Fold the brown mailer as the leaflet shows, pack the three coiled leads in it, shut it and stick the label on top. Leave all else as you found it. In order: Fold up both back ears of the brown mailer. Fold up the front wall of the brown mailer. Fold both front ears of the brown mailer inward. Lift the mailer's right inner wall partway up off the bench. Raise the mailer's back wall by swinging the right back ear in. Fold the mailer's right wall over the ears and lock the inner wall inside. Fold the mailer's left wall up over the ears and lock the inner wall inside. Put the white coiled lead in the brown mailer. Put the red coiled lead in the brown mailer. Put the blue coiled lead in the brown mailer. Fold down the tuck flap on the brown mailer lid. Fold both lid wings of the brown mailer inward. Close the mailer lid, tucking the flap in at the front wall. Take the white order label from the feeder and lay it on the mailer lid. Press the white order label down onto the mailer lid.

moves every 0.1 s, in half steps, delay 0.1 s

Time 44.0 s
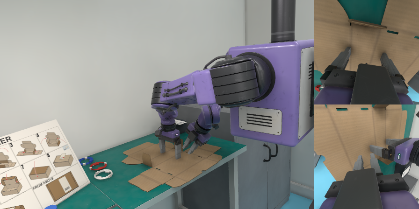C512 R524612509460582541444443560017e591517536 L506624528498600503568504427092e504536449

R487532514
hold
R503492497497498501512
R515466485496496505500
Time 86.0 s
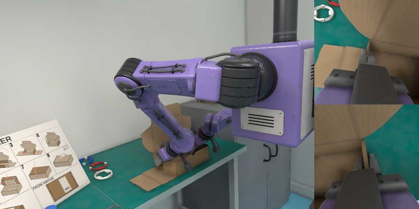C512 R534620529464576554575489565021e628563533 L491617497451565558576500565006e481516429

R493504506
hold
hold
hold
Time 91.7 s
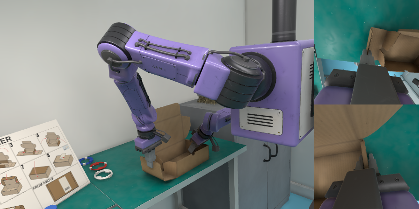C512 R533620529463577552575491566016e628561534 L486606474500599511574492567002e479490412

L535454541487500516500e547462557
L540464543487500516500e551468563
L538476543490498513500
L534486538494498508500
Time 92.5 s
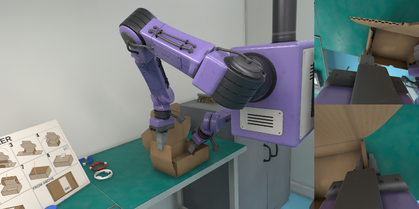C512 R533620529464577552575491565016e628562534 L496596483493600504574503567022e486484420

L450466465517500486500e453502392
L438456462517500490488e459504382
L422480460522498499500e466514387
L410516461527496503496
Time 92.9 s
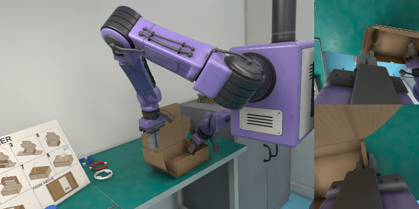C512 R533620529464577552575491566016e628562534 L487589477501599516574489566011e478485399

L412536466526496505500
L428534475523496503500
L455522487
hold
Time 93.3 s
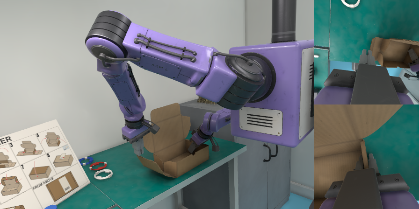C512 R533620529464577552575491566016e628562534 L472594471498595532573479566004e474491387

hold
hold
hold
hold
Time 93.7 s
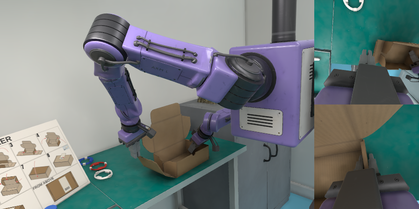C512 R533620529464577552575491566016e628562534 L471595470498595533573479566004e474491387

L497502503
L498510506501500498500
L501526513504500495500
L503546514508500491500
L502566512512500488500e479558498
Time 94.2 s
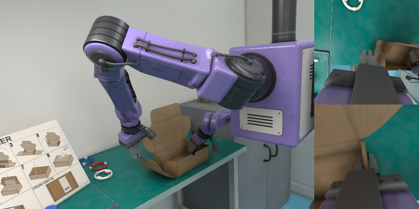C512 R533620529464577552575491566016e628562534 L472599472500594535572476565004e473494388

L505574513515500485500e478570499
L519576521516500483500
L530566531516500483500
L535556535513500484500
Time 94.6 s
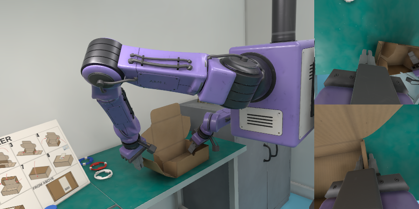C512 R533620529464577552575491566016e628561534 L475612475509590543569463562004e470506390

L531538533512500488500
L527516529508500491500
L520496524509500495500
L516482522511498496500
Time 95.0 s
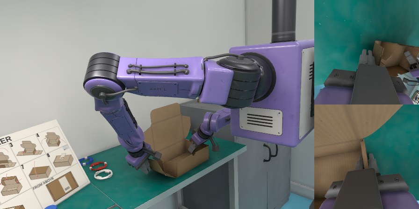C512 R533620529464577552575491566016e628561534 L480615480515586549566455559004e469511393

L515478522515494500500
L525480524520492498500e518434560
L524480526526488500500e542404610
L518480525530484500500e551416618
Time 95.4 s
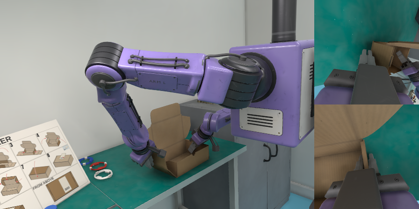C512 R533620529464577552575491566016e628561534 L485611484514578561563446556004e472500402

L509486524531480505500
L513488525529482504500
L513486525527482503500
L514478523525484502500
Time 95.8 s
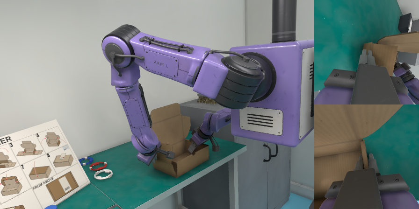C512 R533620529464577552575491566016e628561534 L487608488503566575558437552004e479494416

L516476524523484501524
L519482526522486501500
L527494529515490500527
L531500535506496502500
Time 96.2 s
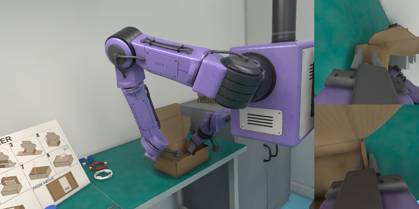C512 R533620529464577552575491566016e628561534 L491604492495555583554431548052e480496419

L530508532496498505508
L521518522489500510500
L510528513485500515500
L503534508482500521500
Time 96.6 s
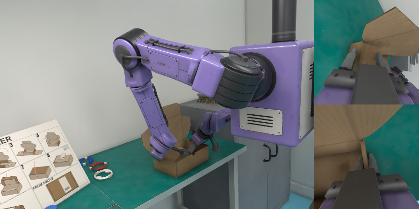C512 R533620529464577552575491566016e628561534 L496606496492558581558436552060e485495428

L499536506476500525500
L500534504472500529500
L497530503469500532495
L494526499469500530500
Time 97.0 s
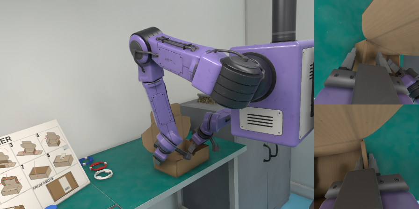C512 R533620529464577552575491566016e628561534 L496612496481567571567456560056e497493440

L490524498471500531495e574494550
L487522494471500531500e564496538
L489518495476500526495e534502521
Le486508496
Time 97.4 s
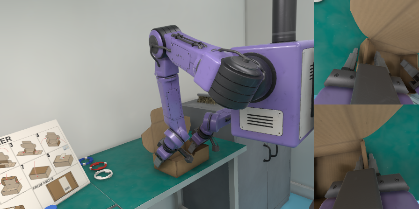C512 R533620529464577552575491566016e628562534 L495615495467573559574481565046e509492448

L496508500e443516471
Le424524459
Le419528450
L497504503e421534446
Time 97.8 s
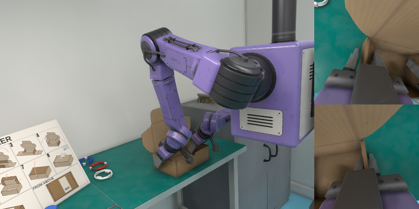C512 R533620529464577552575491566016e628562534 L495616495465574557574484566047e497496441

L495504502493500506495e450528465
L492508499481500520500
L490510498471498531495e556494548
L489508495471498531500
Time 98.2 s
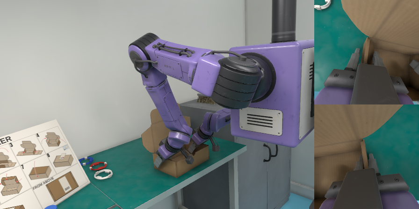C512 R533620529464577552575491566016e628562534 L494616494457575550575498566037e496498441

L489506495479498524495
L487504494488500512500
L485506494494500504495
hold
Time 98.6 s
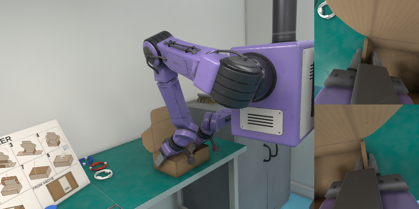C512 R533620529464577552575491565016e628562534 L494616494450575544575511566031e502497446

R499522506 L485506494497498501495
hold
L487508494497496503495
L487514494
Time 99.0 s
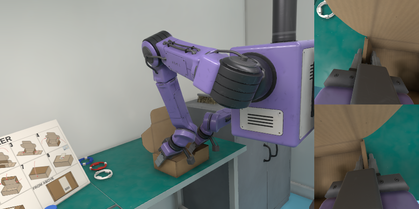C512 R533620529464577552575491566016e628562534 L494616494451575545575510566027e501497445

L489522495497498503495
L489532495
L487538494
hold
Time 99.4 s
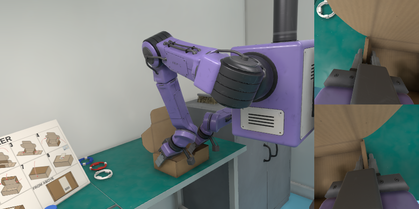C512 R533620529464577552575491566016e627562534 L494617494451574546575509566026e501499446

L487532494493498501495
hold
L487528494492498503505
hold
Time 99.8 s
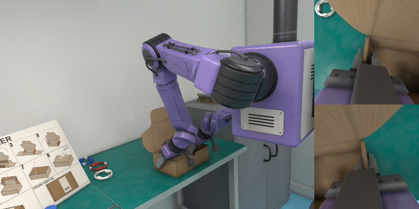C512 R533620529464577552575491566016e628562534 L494618494451574546575508566025e501499446

R499522506 L487526494492496503505
hold
L489522495492498503505
L489518495493498501508
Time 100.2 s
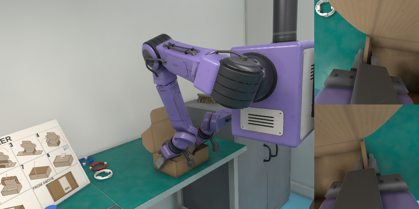C512 R533620529464577552575491566016e628562534 L493618494450574545574509566022e501500446

L491512496
L491504496
L492500499
L492498499
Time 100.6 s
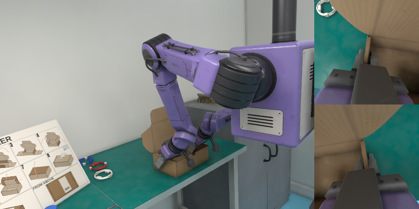C512 R533620529464577552575491566016e628562534 L493618493450575544574510566022e501499446

hold
L494500499
R497502501500500500500 L497502501500500500500
hold
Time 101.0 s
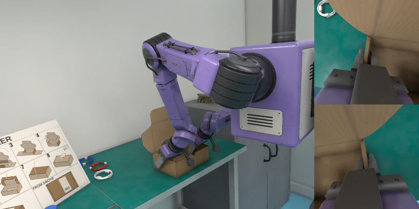C512 R533620529464577552575492565016e628562534 L493618493450575543574511566022e502498446

hold
R499502502 L497502501
hold
L497502501500500500495
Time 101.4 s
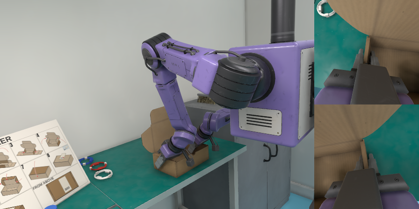C512 R532620529463578551575493566016e628561534 L493618493450575543574511566022e502498446

L498500499
L496496498499498502495
L497496497
hold
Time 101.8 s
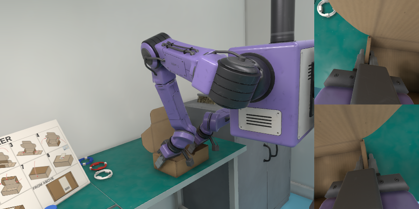C512 R532620529463578551575493566016e628561534 L492618493450575543574511566016e502498446

L501502498
L500506500
L500514500
L500522500
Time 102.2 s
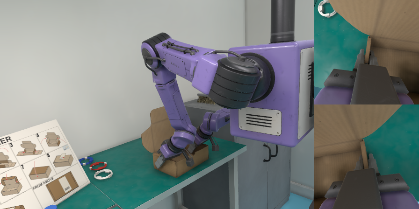C512 R532620529463578551575492566016e628561534 L492618493450575543574511566017e502498446

L501522498499500502497
L501520498
hold
hold
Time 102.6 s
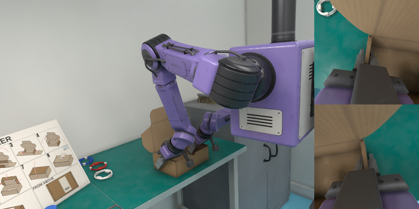C512 R532620529463578551575492566016e628561534 L492619493451575543574510566017e501499446

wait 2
L500534500498500504505
L500550500
L500550500
R497502503500500500500 L497504503500500500500
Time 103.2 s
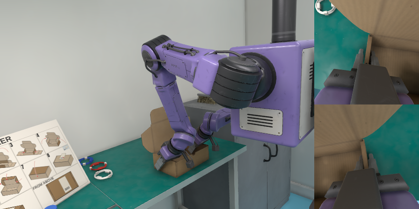C512 R533620529464578551575492565015e628561534 L493620493452577542575511566022e501500446

hold
hold
hold
L497504503
